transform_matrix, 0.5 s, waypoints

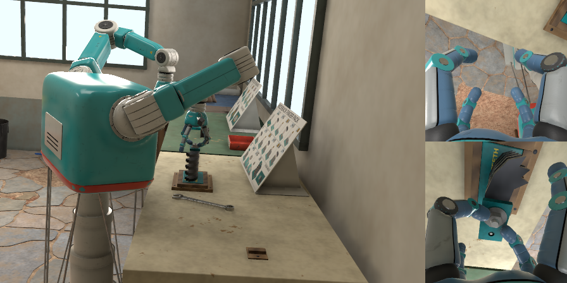R 367 11 138, 1 1 -100, -42 91 0, 22, tips 0 -19 111, 78 0 120, 0 17 111, -77 0 120. L 353 244 210, -1 0 -100, 58 -81 -1, 64, tips 0 39 123, 38 0 123, 0 -39 123, -39 0 123. Base. Camera -467 -1390 549, 53 82 -23, 85 -53 8
right matrix: -0.905 -0.425 0.011 0.367 -0.425 0.905 0.008 0.011 -0.013 0.003 -1.000 0.138; gripper: 0.022; thumb: 0.000 -0.019 0.111; index: 0.078 0.000 0.120; middle: 0.000 0.017 0.111; ring: -0.077 0.000 0.120
left matrix: 0.812 0.584 -0.013 0.353 0.584 -0.812 0.002 0.244 -0.010 -0.009 -1.000 0.210; gripper: 0.064; thumb: 0.000 0.039 0.123; index: 0.038 0.000 0.123; middle: 0.000 -0.039 0.123; ring: -0.039 0.000 0.123
base: 0.000 0.000 0.000

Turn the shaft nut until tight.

right matrix: -0.470 -0.883 0.013 0.367 -0.883 0.470 0.006 0.011 -0.011 -0.008 -1.000 0.137; gripper: 0.025; index: 0.096 0.000 0.110; middle: 0.000 0.018 0.111; ring: -0.095 0.000 0.109
left matrix: 0.812 0.584 -0.013 0.354 0.584 -0.812 0.002 0.244 -0.009 -0.009 -1.000 0.210; thumb: 0.000 0.038 0.123; index: 0.039 0.000 0.123
base: -0.001 0.000 0.000
